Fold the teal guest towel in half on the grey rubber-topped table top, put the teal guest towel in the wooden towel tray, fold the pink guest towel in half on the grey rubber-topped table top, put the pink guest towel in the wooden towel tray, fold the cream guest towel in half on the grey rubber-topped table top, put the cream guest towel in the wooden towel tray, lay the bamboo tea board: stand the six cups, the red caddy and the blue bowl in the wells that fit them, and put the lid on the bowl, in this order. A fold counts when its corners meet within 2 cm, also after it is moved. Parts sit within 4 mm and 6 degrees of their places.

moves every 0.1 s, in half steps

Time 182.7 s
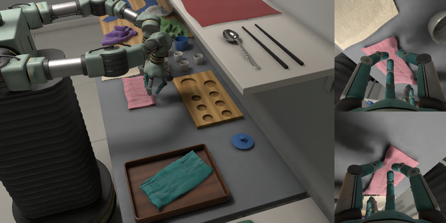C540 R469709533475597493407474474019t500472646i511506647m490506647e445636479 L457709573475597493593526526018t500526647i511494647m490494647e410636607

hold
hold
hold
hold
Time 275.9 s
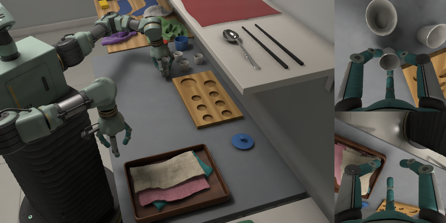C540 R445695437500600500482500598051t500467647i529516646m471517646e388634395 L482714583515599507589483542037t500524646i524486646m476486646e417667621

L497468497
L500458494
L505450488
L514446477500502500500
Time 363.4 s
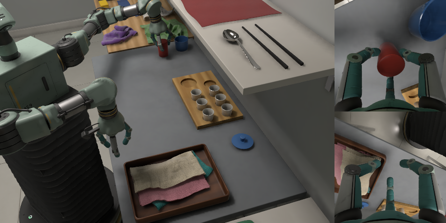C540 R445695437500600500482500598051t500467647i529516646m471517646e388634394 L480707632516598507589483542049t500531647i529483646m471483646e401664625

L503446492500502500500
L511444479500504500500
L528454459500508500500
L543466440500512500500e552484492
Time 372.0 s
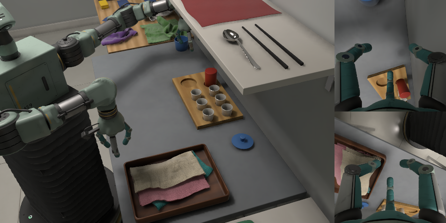C540 R445695437500600500482500598051t500467647i529516646m471517646e388634394 L516695613514599508583483553093t500554647i547473647m453473646e440655610

L455504609500464500500e469494517
L455504609501466501500e472486514
L459508608501468501500
L464510604501472499500
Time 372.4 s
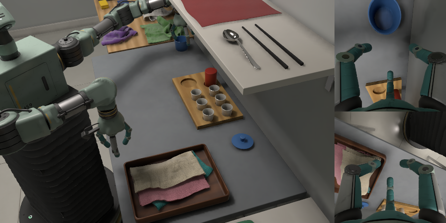C540 R445695437500600500482500598051t500467647i529516646m471517646e388634394 L510696630512599511572484567093t500554647i547473647m453473646e435654614

L468514597501476499500e493486504
L472514589501480499500e500490500
L476514572500484500500
L479510558500488500500
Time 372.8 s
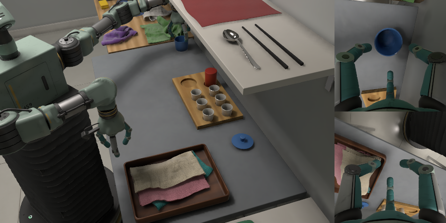C540 R445695437500600500482500598051t500467647i529516646m471517646e389634394 L506699644511599512564484575093t500554647i547473647m453473646e433652614

L486506542500492500500
L490502531501494499500
L492500518
hold
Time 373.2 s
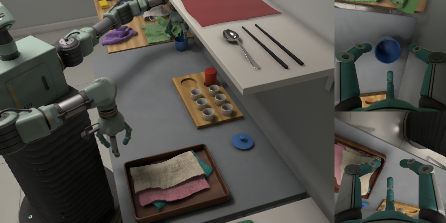C540 R445695437500600500482500598051t500467647i529516646m471517646e388634394 L505700649511599513562483577093t500554647i547473647m453473646e434652614

hold
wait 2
L497500500
L497506500
L497512503
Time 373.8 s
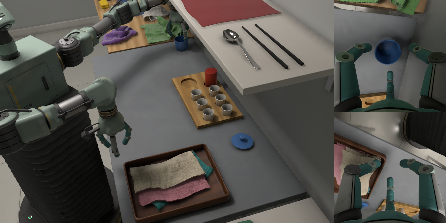C540 R445695437500600500482500598051t500467647i529516646m471517646e388634394 L505700649511599513562483577093t500554647i547473647m453473646e434652614

L497518503
L497522503
L497526500
L497526500
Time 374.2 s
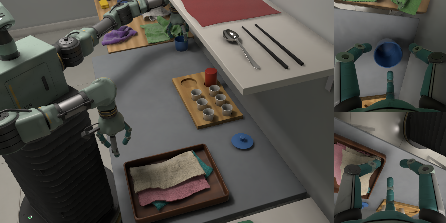C540 R445695437500600500482500598051t500467647i529516646m471517646e388634394 L505704650511599513562483577093t500554647i547473647m453473646e434654614

L497526500
L497526500
L497526500
L496520498
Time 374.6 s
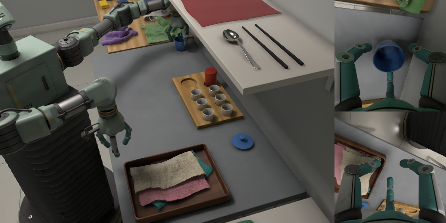C540 R445695437500600500482500598051t500467647i529516646m471517646e388634394 L505709650511599513562483577093t500554647i547473647m453473646e433655614

L496514498
hold
L497502500
hold
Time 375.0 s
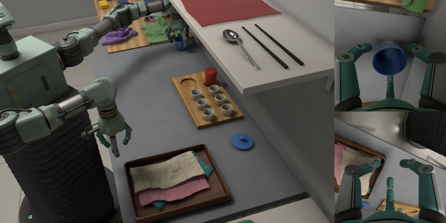C540 R445695437500600500482500598051t500467647i529516646m471517646e388634394 L505711650511599513562483577093t500554647i547473647m453473646e433656615

hold
hold
Lt500496500i496502500m504502500
Lt500495500
L496496498i496502500m504503500
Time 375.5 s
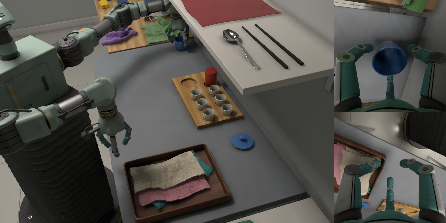C540 R445695437500600500482500598051t500467647i529516646m471517646e388634394 L505711650511599513562483577086t500551647i544475647m456474646e433656615

Lt500495500i496502500m504503500
Lt500495500i496503500m504503500
Lt500495500i496503500m504502500
Lt500495500i496503500m505502500
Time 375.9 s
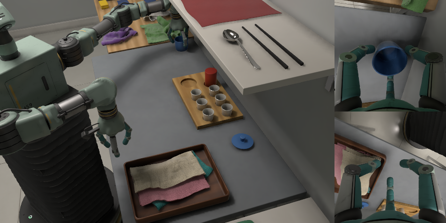C540 R445695437500600500482500598051t500467647i529516646m471517646e388634394 L505711650511599513562483577077t500545647i540477647m459477647e433656615

Lt500495500i496502500m500499500
Lt500495500i495502500m499499500
Lt500499500i498501500m502501500
Lt500496499i494504499m507505499
Lt500493498i490507498m512507498
Lt500491498i489507498m513507498
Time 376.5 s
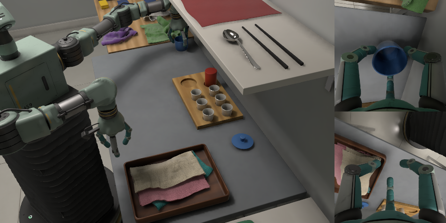C540 R445695437500600500482500598051t500467647i529516646m471517646e388634394 L505711650511599513562483577071t500542646i537479647m460477646e433656615

hold
hold
L497488500
L497480500m511507498
L497466497
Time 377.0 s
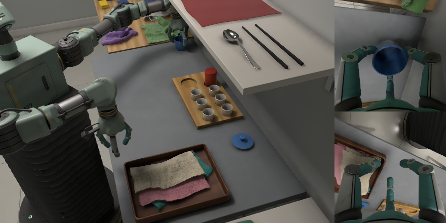C540 R445695437500600500482500598051t500467647i529516646m471517646e388634394 L505710650511599513562483577071t500542646i538479647m461477646e433656615

L498454494
L497442484
L500440470e500488497
L501452443e496496504
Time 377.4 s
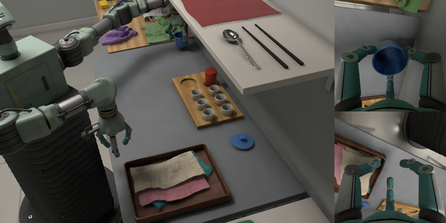C540 R445695437500600500482500598051t500467647i529516646m471517646e388634394 L505703648511599513562483577071t500542646i538479647m461477646e433653615

L502468418
L505482397
L506492386
L506494383
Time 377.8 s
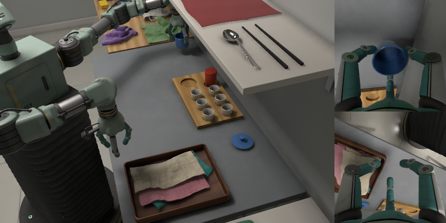C540 R445695437500600500482500598051t500467647i529516646m471517646e388634394 L506699634511598514562482577071t500542646i538479647m461477646e430653616

L505496381
L506496380
L506496380
L506496380e535508485
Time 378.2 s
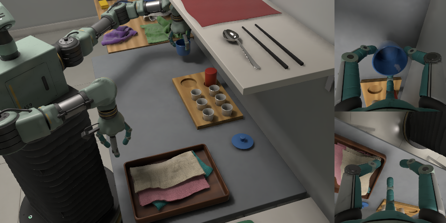C540 R445695437500600500482500598051t500467647i529516646m471517646e389634394 L507700616511598514562482577071t500542646i538479647m461477646e431653616

L506494380
L506494380500500500500
L506494380
L506494380
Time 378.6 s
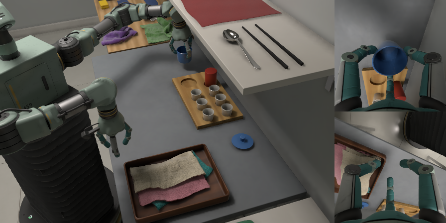C540 R445695437500600500482500598051t500467647i529516646m471517646e389634394 L508699597511598514562482577071t500542646i538479647m461477646e436654613

L507496381
L507496381
L507498384499500501500
L508502389i489507497
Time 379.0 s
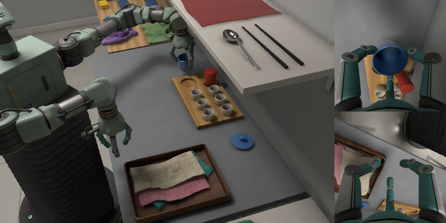C540 R445695437500600500482500598051t500467647i529516646m471517646e389634394 L509699579511598514562482577071t500542646i538479647m461477646e444654608

L508504397
L507506411
L506506428
L503504446
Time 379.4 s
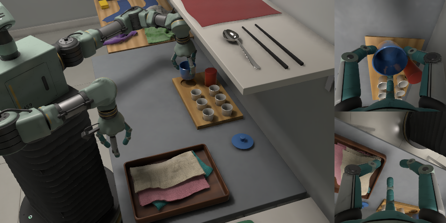C540 R445695437500600500482500598051t500467647i529516646m471517646e389634394 L510701564510599514562483577070t500542646i537480646m461477646e451654601

L501502462
hold
L498498489
hold
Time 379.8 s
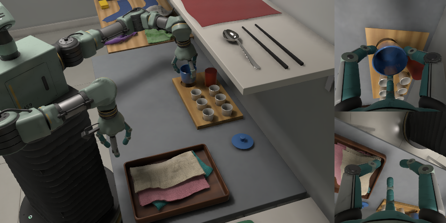C540 R445695437500600500482500598051t500467647i529516646m471517646e389634394 L511702559510599514562483577070t500542646i537480646m461477646e454655599

hold
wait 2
L497498500
L497500500
L499504501
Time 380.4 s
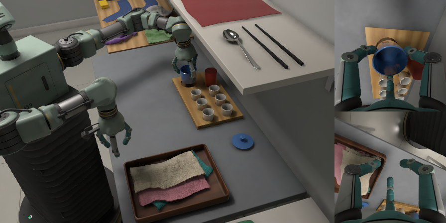C540 R445695437500600500482500598051t500467647i529516646m471517646e389634394 L511702559510599513562483577070t500542646i537480646m461477646e454655599

L499508501
L499510501
L497512500
L497512500
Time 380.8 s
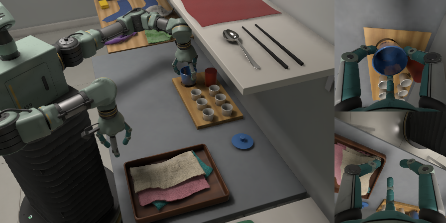C540 R445695437500600500482500598051t500467647i529516646m471517646e389634394 L511704559510599513562483577070t500542646i537480646m461477646e454655599

L496512498
L497510500
L497510500
L497510500
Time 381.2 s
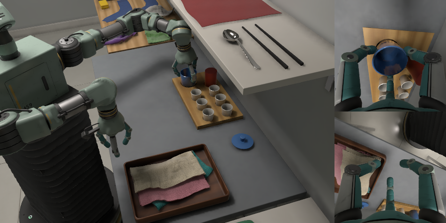C540 R445695437500600500482500598051t500467647i529516646m471517646e389634394 L511707559510599513562483577070t500542646i537480646m461477646e453655599

L497512500m510507498
L497512500
L497510500
L497506500
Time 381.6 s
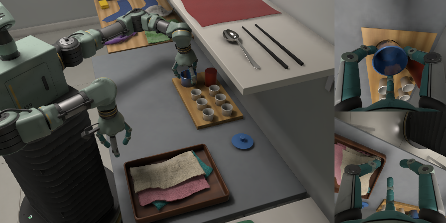C540 R445695437500600500482500598051t500467647i529516646m471517646e389634394 L511709559510599513562483577070t500542646i537480646m461478646e453655599

L497502500
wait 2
Li490506498m509506499
Lt500496499i495503499m504503499
L497496500t500501500i500499500m499500500
Lt500502500i501499500m499499500
R497498500 Lt500503500i502499500m498499500
Lt500503500i503498500m497498500
Lt500507500i507496500m494496500
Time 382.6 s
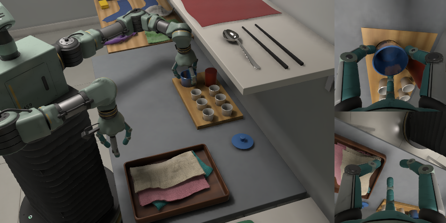C540 R445695437500600500482500598051t500467647i529516646m471517646e389634394 L511709559510599513562483577076t500546646i539478646m458477646e453655599

L497486500m496497500
L497474500t500505500m498498500
L499458499i502498500
L499446499
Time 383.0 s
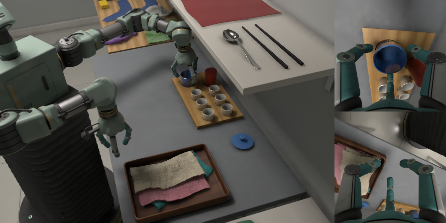C540 R445695437500600500482500598051t500467647i529516646m471517646e389634394 L511707559510599513562483577088t500552646i545475646m455474646e453655599

L497438497
L497438500
L497444500
L497454500
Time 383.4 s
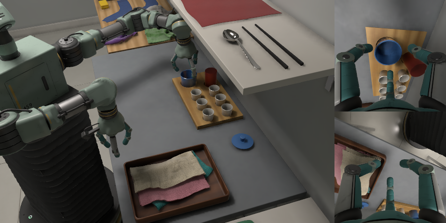C540 R445695437500600500482500598051t500467647i529516646m471517646e389634394 L511698559511599513562483577088t500552646i545474646m455474646e454654598

L497468500
hold
hold
hold
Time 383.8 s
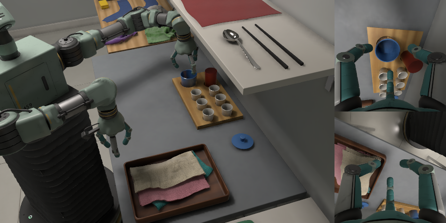C540 R445695437500600500482500598051t500467647i529516646m471517646e389634394 L511694559510599513562483577088t500552646i545474646m455474646e455654598

hold
L502496490499502501500t500491500i492504500m508504500e512512487
L508494479499506501500t500488500i489506500m511506500
L522494459497512503500t500488500m511506500
L536492441496516504500t500488500i490506500m510506500
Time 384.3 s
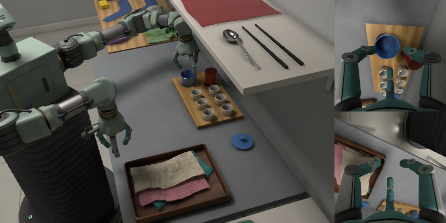C540 R445695437500600500482500598051t500467647i529516646m471517646e388635395 L513694556510599512565485575066t500540647i536479646m464479646e457655596

L546494425494520505500t500488500i490506500m510506500
L553494415494524505500t500498500i497502500m502502500
L555496411494526505500t500495499i493504499m507504499
L558496409494528505500t500498500i497502500m503502500e555488411
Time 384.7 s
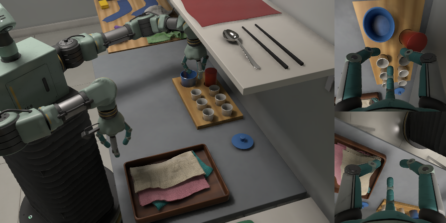C540 R445695437500600500482500598051t500467647i529516646m471517646e388634395 L522694543507599508574489566050t500533646i528484646m471484646e465655585

L559498410494526505500t500495499i496502499m504502499e552484408
L562500410493526507500t500498501i499501501m501501501
L565504413493526507500t500498500i497501500m503501500
L566508415493526507500t500496499i493504498m507504498
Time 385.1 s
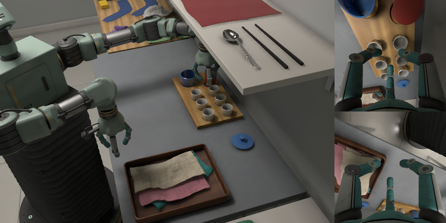C540 R445695437500600500482500598051t500467647i529516646m471517646e389634394 L531695529504600503583495556043t500529646i525485646m474485646e473652570

L564510422495526507500t500501500i500500501m501500500
L558508427495524507500i502499501m498499501
L548506442496520504500
L532504458497514503500i502499500
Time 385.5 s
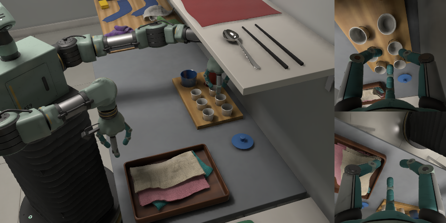C540 R445695437500600500482500598051t500467647i529516646m471517646e389634394 L541697517500600500589500545044t500530646i525485647m474485647e479650552

L517502477
hold
hold
L497496500
hold
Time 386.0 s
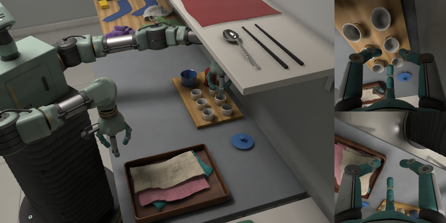C540 R445695437500600500482500598051t500467647i529516646m471517646e389634394 L542697515500600500590500543044t500530646i526485647m474485647e479650546

hold
hold
B505497500
B515491500
B526483500
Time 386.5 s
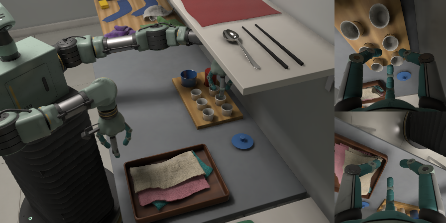C540 R446694434500600499482501598051t500467647i529516646m471517646e389634392 L543697513500600499590500543044t500530646i526485647m474485647e480650543

B536477500
B543473499
L496496496500500500500 B549470499
B551468500
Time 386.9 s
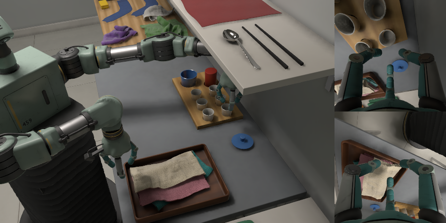C540 R453695412500600500482500598051t500467647i529516646m471517646e395634373 L551697490500600500591500543044t500530646i526485647m474485647e487650523

B551467500
B549469500
L494494502 B544472499
B537477500
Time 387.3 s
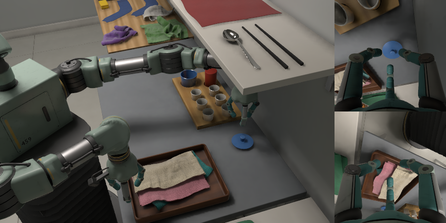C540 R460695390500600500482500598051t500467647i529516646m471517646e403634351 L558697468500600500591500542044t500530646i526485647m474485647e494650502

B527483499
B517490500
hold
hold
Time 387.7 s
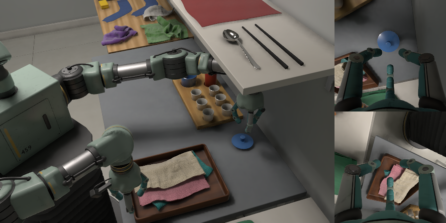C540 R462695384500600500482500598051t500467647i529516646m471517646e406634342 L560697462500600500590500543044t500530646i526485647m474485647e497650494

hold
hold
hold
hold
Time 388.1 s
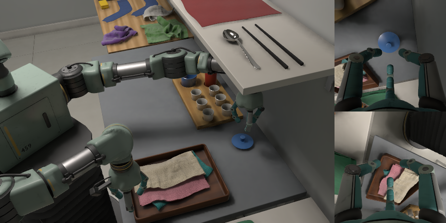C540 R462695385500600500482500598051t500467647i529516646m471517646e405634342 L560697463500600500590501543044t500530646i526485647m474485647e497650493

hold
hold
hold
hold
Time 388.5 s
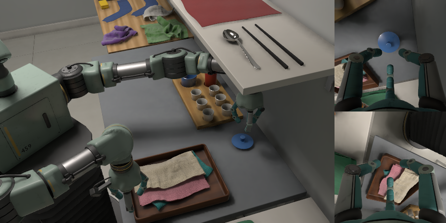C540 R462695385500600500482500598051t500467647i529516646m471517646e405634342 L560697463500600500590500543044t500530646i526485647m474485647e497650493

hold
hold
L494502500t500495500i496503500m504503500
L494506502
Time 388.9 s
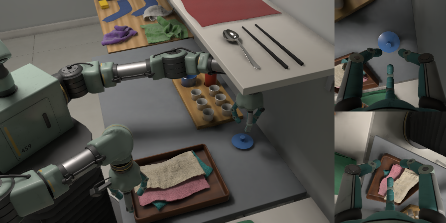C540 R462695385500600500482500598051t500467647i529516646m471517646e405634342 L560697462500600500590500543041t500528647i525486647m475486647e497650493

L494518502i496502500
L491526502t500497499i495502498m505503498
L491534502t500500501i499500500m501500500
L490538501t500500501
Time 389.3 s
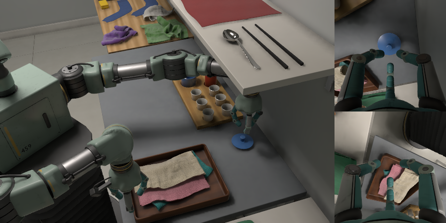C540 R462695385500600500482500598051t500467647i529516646m471517646e405634342 L559702463500600500590500543033t500525647i521488646m479488646e497652495

L491540502t500500501
L490540501
L491542502
L493540501
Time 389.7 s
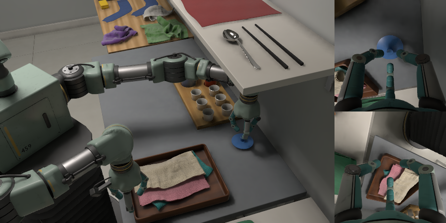C540 R462695385500600500482500598051t500467647i529516646m471517646e405634342 L558709463500600500590500543034t500525647i522487646m478487647e496656497

L494540502
L496538501
L496530501
L496522498
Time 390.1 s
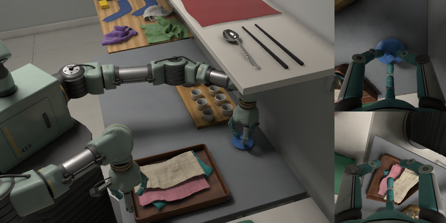C540 R462695385500600500482500598051t500467647i529516646m471517646e405634342 L558715463499600500590501543034t500525647i522487647m478487647e496660498

hold
hold
hold
hold
Lt500494500i497502500m504502500
